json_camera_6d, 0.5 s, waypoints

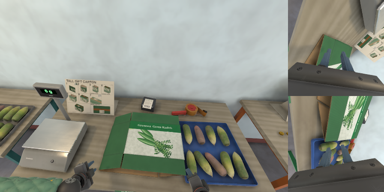R 238 408 675, -1 -3 100, -37 -93 -3, 32. L -286 393 722, 6 8 100, -34 -94 9, 32. Base. Camera 915, 2 -74 -68
{"right": {"position": [0.238, 0.408, 0.675], "rotation": [-0.929, 0.370, 0.007, -0.370, -0.928, -0.034], "gripper": 0.032}, "left": {"position": [-0.286, 0.393, 0.722], "rotation": [-0.939, 0.341, 0.030, -0.337, -0.937, 0.092], "gripper": 0.032}, "base": [0.000, 0.000, 0.000]}

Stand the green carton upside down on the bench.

{"right": {"position": [0.172, 0.480, 0.733], "rotation": [-0.847, 0.525, 0.086, -0.500, -0.731, -0.463], "gripper": 0.032}, "left": {"position": [-0.194, 0.449, 0.736], "rotation": [-0.846, 0.525, 0.089, -0.502, -0.732, -0.461], "gripper": 0.032}, "base": [0.000, 0.000, -0.001]}
